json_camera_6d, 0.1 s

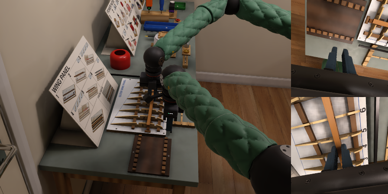R 31 4 1372, -2 79 61, 99 9 -8, 11. L 86 104 1113, -2 79 61, 11 -61 79, 14. Camera 878, 2 -79 -61
{"right": {"position": [0.031, 0.004, 1.372], "rotation": [0.116, -0.602, 0.790, 0.993, 0.087, -0.079], "gripper": 0.011}, "left": {"position": [0.086, 0.104, 1.113], "rotation": [-0.993, -0.088, 0.076, 0.113, -0.607, 0.786], "gripper": 0.014}}

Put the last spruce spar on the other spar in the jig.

{"right": {"position": [0.031, 0.008, 1.376], "rotation": [0.117, -0.602, 0.790, 0.993, 0.087, -0.080], "gripper": 0.000}, "left": {"position": [0.086, 0.104, 1.113], "rotation": [-0.993, -0.087, 0.075, 0.112, -0.607, 0.786], "gripper": 0.014}}
